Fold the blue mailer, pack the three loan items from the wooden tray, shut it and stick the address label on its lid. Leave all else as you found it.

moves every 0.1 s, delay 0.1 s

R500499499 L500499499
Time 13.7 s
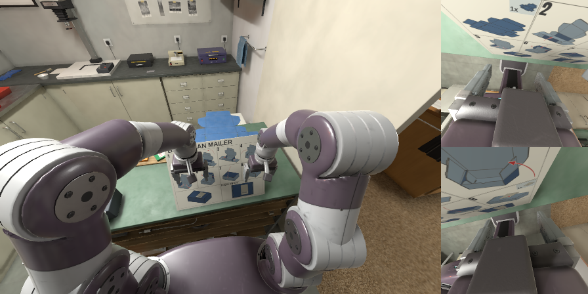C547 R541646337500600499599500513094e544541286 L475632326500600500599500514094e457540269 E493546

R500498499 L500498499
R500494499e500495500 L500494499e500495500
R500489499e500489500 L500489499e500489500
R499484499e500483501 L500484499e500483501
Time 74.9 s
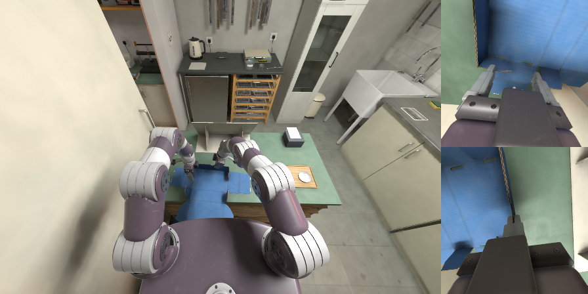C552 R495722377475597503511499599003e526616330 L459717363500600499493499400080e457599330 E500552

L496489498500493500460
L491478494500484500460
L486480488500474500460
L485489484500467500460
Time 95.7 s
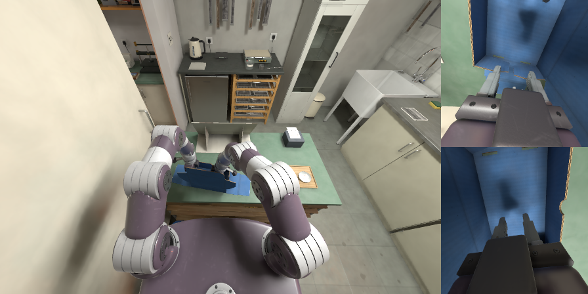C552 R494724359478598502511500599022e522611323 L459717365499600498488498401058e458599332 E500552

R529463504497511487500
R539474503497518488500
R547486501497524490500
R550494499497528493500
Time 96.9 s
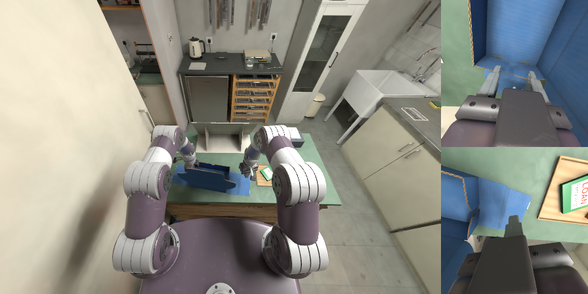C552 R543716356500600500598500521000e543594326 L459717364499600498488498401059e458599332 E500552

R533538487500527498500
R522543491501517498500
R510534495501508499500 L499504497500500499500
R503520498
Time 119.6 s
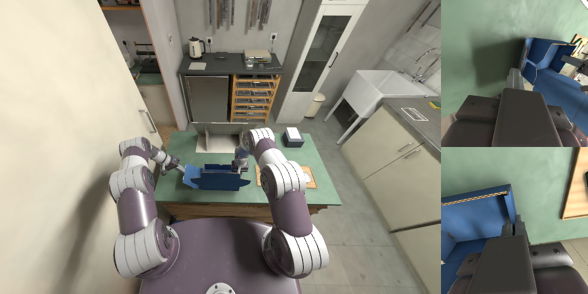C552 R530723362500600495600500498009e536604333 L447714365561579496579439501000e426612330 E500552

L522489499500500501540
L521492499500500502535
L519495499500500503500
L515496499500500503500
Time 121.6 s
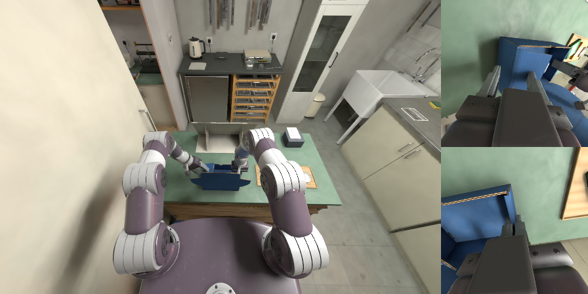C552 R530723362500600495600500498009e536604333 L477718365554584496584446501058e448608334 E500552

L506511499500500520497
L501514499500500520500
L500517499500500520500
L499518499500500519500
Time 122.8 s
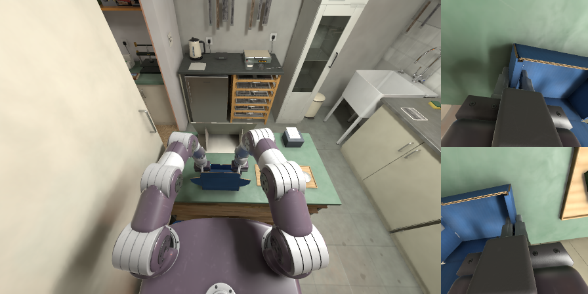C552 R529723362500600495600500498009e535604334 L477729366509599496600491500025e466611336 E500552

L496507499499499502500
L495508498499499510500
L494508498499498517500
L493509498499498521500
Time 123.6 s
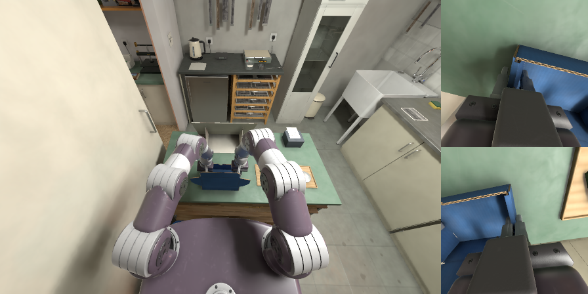C552 R529723363500600495600500498009e535604334 L475730367486599496599514500028e474613335 E500552

hold
hold
L502509498499499504520
hold
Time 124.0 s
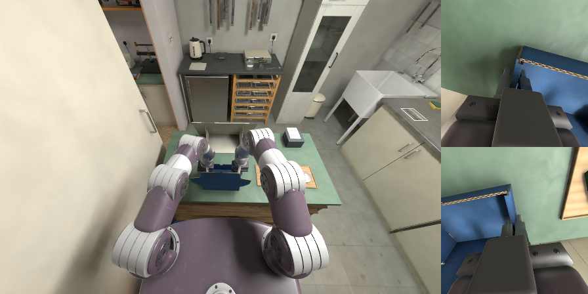C552 R530723362500600495600499498009e536604334 L475730367482598496598518500020e476614335 E500552

hold
L500501500500499502500
L499497500500499500503
L501482499500500495500
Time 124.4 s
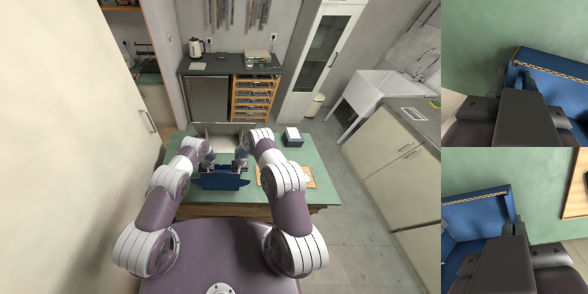C552 R529723362500600495600500498009e535604333 L475732366479598495598521501039e476616334 E500552

L503465499500500489500
L503454499500500486500
L500455500500500486500
L499471500500500491500
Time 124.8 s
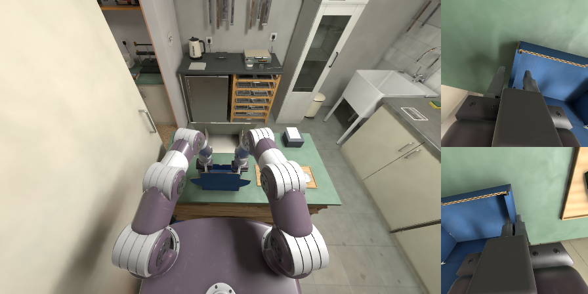C552 R529723362500600495600500498009e535603333 L476720365492600495600508501042e472603333 E500552

L499489500499500496500
hold
L500499499500500500460
L500499499500500500460
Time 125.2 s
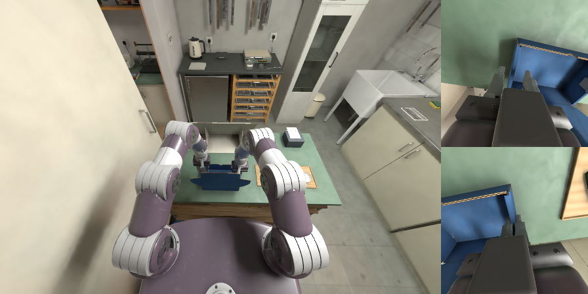C552 R529723362500600495600500498009e536603333 L476713365500600495600500501042e469596333 E500552

L500499499500500500463
hold
L500500499
L503503499
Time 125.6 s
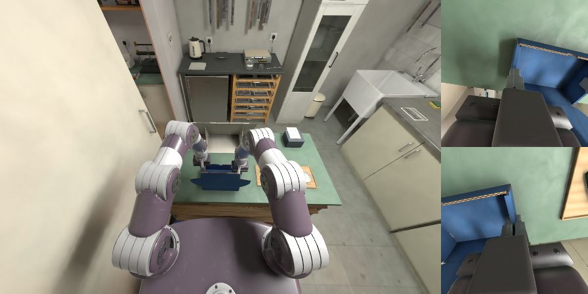C552 R529723362500600495600500498009e535603333 L476713365500600495600500501000e469596333 E500552

L506508499
L505512499
L502512499
L500509499
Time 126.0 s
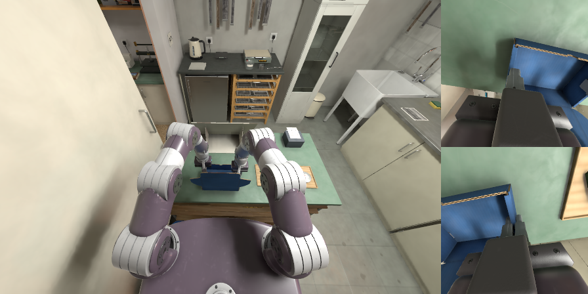C552 R529723362500600495600500498009e535603333 L477716365500600495600500501000e470598333 E500552

hold
hold
R499503498500500500527 L493487500
R499501498 L484468500501500499500
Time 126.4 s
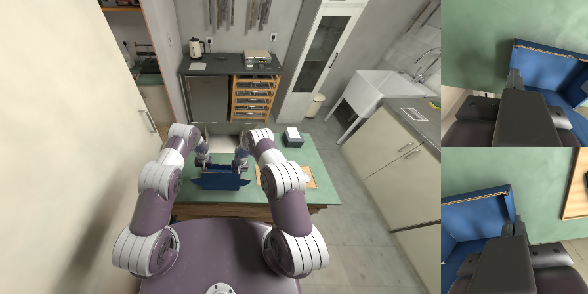C552 R529723362500600495600500498009e535604334 L477716366499600496600501501000e470599334 E500552

R499487498 L469461501503500499500
R500469497 L456467499504500500500
R499459497 L449471499505500500500
R503461497500500500540 L447473499505500501500
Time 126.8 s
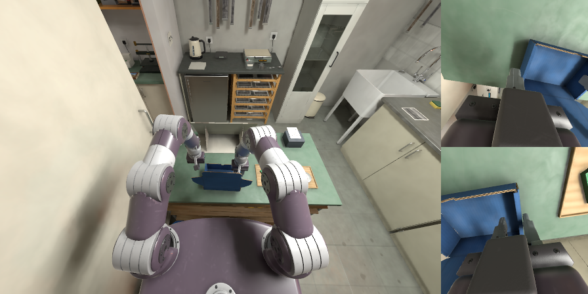C553 R529718361500600495600500498036e536598331 L466703365500600500600500501000e462586329 E500552

R521476498500504499540 L447473500504500501500
R541493499501508499528 L451475501504500501500
R552502499502509499500 L470484501
R554503499503510499500 L489493500
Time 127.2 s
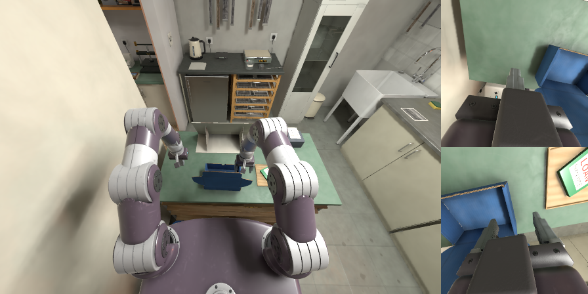C552 R538708361500600496600499493087e542589330 L445693366501600506600499501000e449576326 E500552

R554502498503510499500
R554502498503510498500
R553502498503509498500
R552503498503510498500
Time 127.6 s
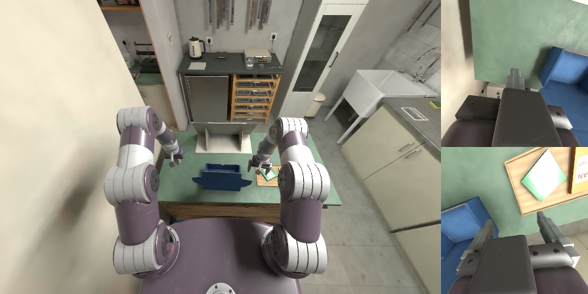C552 R559709361501600500598499479093e556588329 L442691366500600507600500501000e446575324 E500552

R552503498502510498500 L499499499
R553502498502510498500
R553502498503510498500
R553502498503510498500
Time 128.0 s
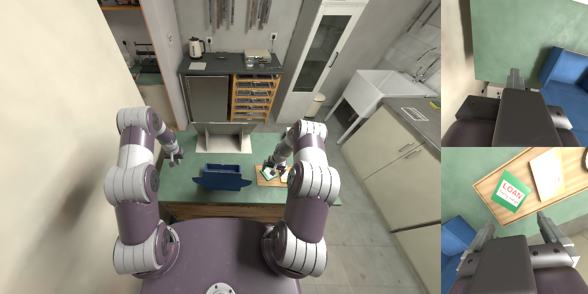C552 R581710361503600503594499466093e570591327 L442691366500600507600500501000e446575324 E500552

R553501499503509498500
R552502498503509498500
R552502498503510498500
R552501498503510498500
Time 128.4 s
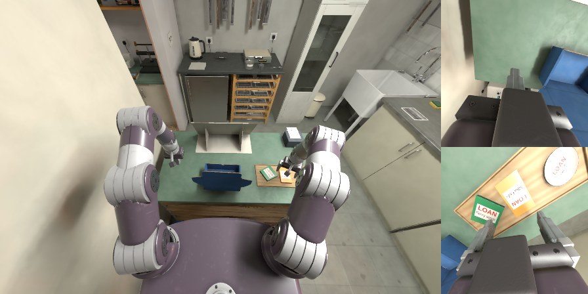C552 R603712361505600507588499453093e583594323 L441691366500600507600500501000e446575324 E500552

R552501498503510498500
R552502499503510498500
R549502498503509498500
R543501498503508498500
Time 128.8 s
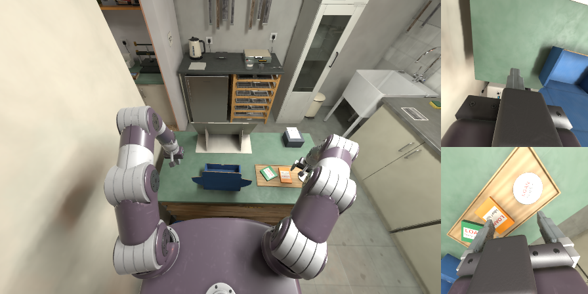C552 R625713361507599510581500441093e595601319 L441691366500600507600500501000e446575324 E500552

R529500499502506498500
R515499500
R505498500
hold
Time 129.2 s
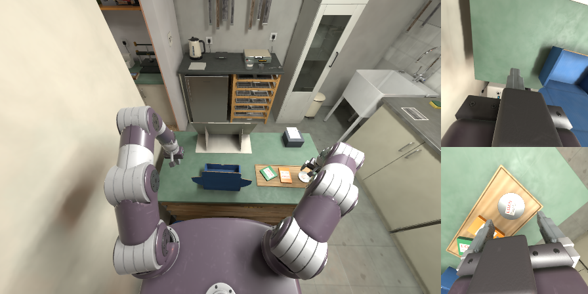C552 R637714360510599512576500435093e600606317 L441691366499600507600500501000e445575324 E500552

hold
R499499499
hold
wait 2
L498499499
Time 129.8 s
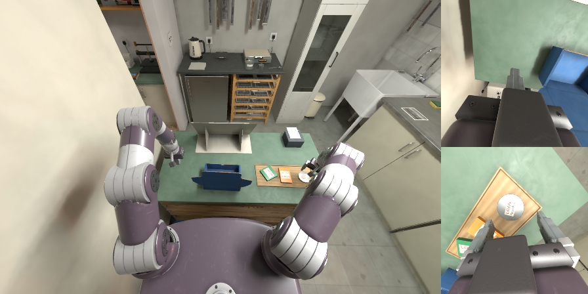C552 R638714361510599512576500435093e600606316 L441691366500600507600500501000e446575324 E500552

hold
hold
hold
R498517505
R498534510
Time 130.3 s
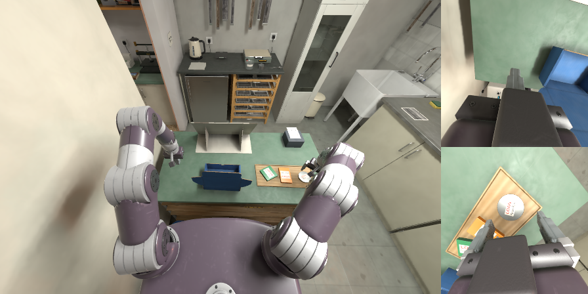C552 R638714361510599512576500435093e600606316 L441691366500600507600500501000e446575324 E500552

R497537508
R499527504
R499521500
R499518499
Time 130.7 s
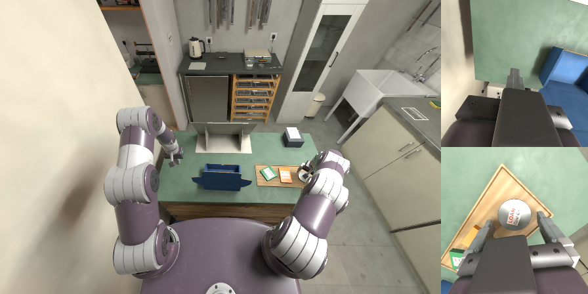C552 R637727364510599511576500435093e599622318 L441691366500600507600500501000e445575324 E500552

R499511498
R499503499
L499500499
R499499499500501500476
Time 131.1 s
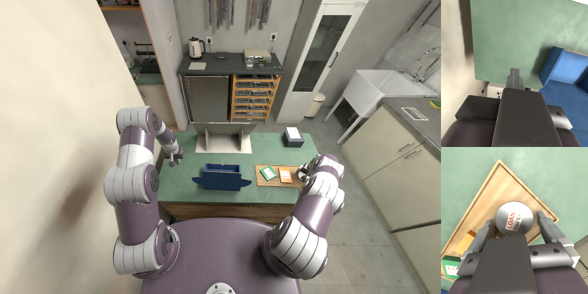C552 R638732364510599512576500435093e599628318 L441691366500600507600500501000e446575324 E500552

hold
R499498499
hold
hold
hold
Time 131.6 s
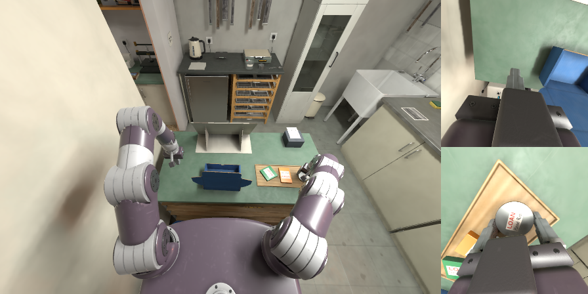C552 R638732364510599511575500434078e599628318 L441691366500600507600500501000e446575324 E500552

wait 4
R499498498
R499497498
hold
hold
hold
R495478497
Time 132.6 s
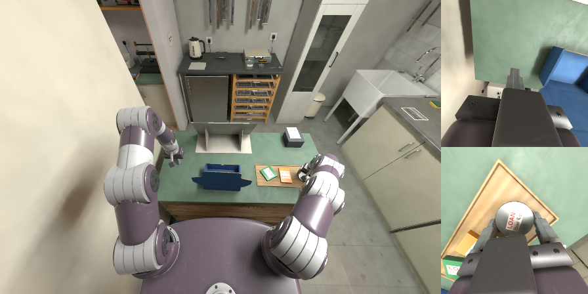C552 R638732364510599511575500434078e599627318 L441691366500600507600500501000e446575324 E500552

R489459494
R472459495
R455472496
R447481498
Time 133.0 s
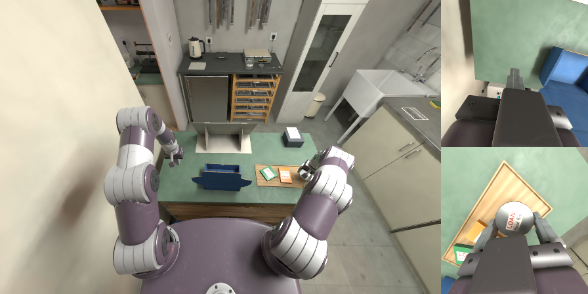C552 R632720363511599512575500434078e597611319 L441691366499600507600501501000e445575324 E500552

R445484500
R445486499
R445486499
R445485498
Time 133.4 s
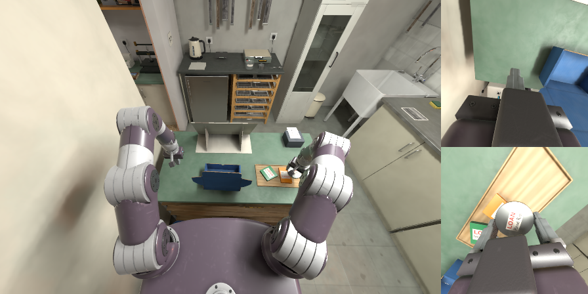C552 R611713362511599512575499434078e586597322 L441691366500600507600500501000e446575324 E500552

R445485498500499501500
R446488498500496501500
R448492498500491501500
R452496498500479500500
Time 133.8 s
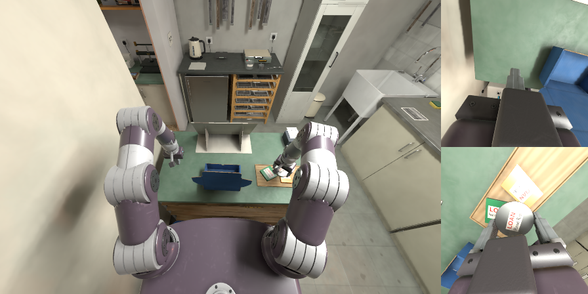C552 R589708362511599512577500436078e573589324 L441691366500600507600500501000e446575324 E500552

R456499497500468500500
R457501497500463501500
R457503497500462501500
R457504496500462501500
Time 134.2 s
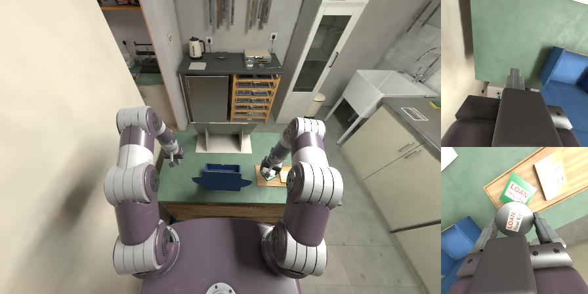C552 R571707361505599515595500470078e563585325 L441691366500600507600500501000e446575324 E500552

R458503497500462500500
R457502498500461500500
R458502497500462501500
R458502497500462501500
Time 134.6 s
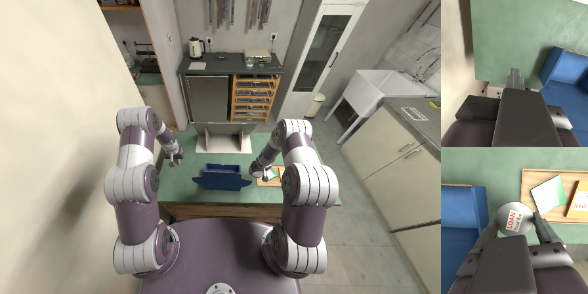C552 R554709360497599515597499524078e554587324 L441691366500600507600500501000e446575324 E500552

R459502497500462501500
R459502497500461500500
R459502497500461500500
R459502497500462501500
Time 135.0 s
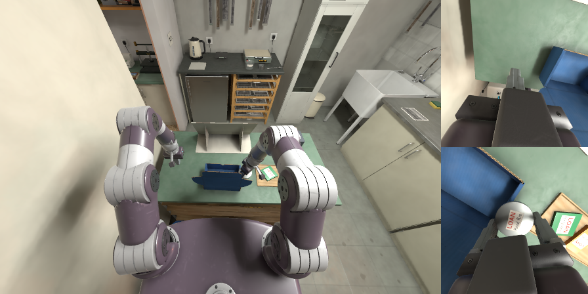C552 R537710359490599511570499572078e546590322 L441691366500600507600500501000e446575324 E500552

R459503496500462501500
R460503497500463501500
R463502497500466500500
R476501497500478500500
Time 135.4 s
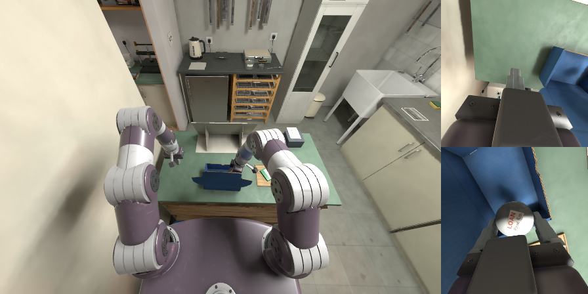C552 R521712358485599503522500597078e537594321 L441691366500600507600500501000e446575324 E500552

R489500498500490501500
R497499500501497501500
hold
R501499498
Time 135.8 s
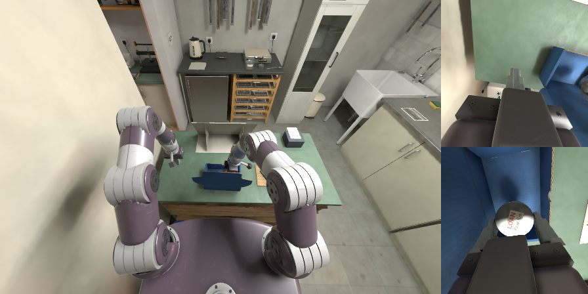C552 R514712358485599500502500600078e533596321 L441691366500600507600500501000e446575324 E500552

hold
R501502499
R505520500500501500500
R508538501500502500500
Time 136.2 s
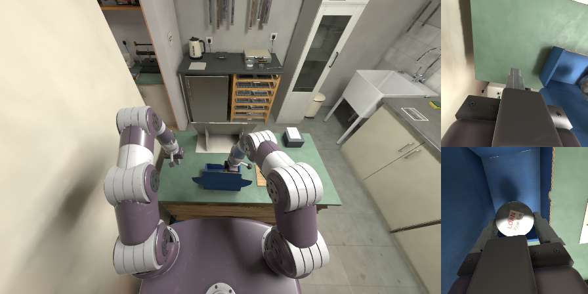C552 R514713358485599501502500600078e533596321 L441691366500600507600500501000e446575324 E500552

R508541501500503500500
R506532501
R503522500
R502516498501501500510
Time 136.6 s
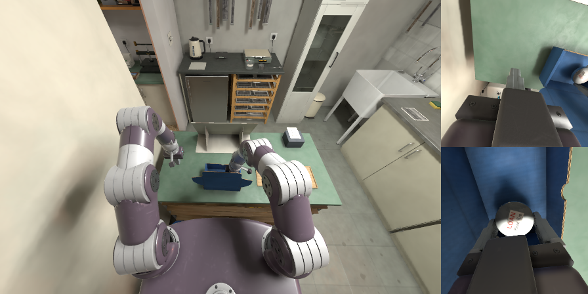C552 R517728358485599500505501600078e534610324 L441691366500600507600500501000e446575324 E500552

R501508498
hold
hold
hold
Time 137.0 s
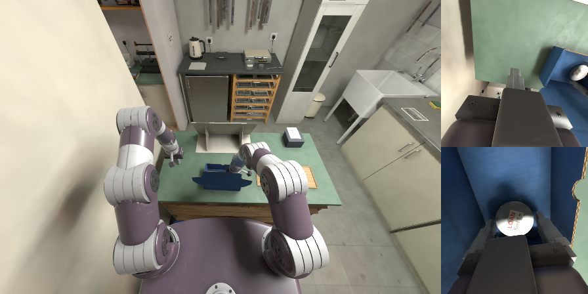C552 R517732358485599501505500600088e534614325 L441691366500600507600500501000e446575324 E500552

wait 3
R501500499
R502500499
hold
hold
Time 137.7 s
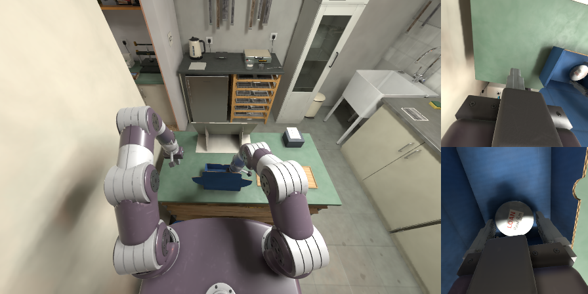C552 R517732358485599501506500600088e534614325 L441691366500600507600500501000e446575324 E500552

hold
R500479499
R501458499500500500506
R506449500
R514454500500502500500
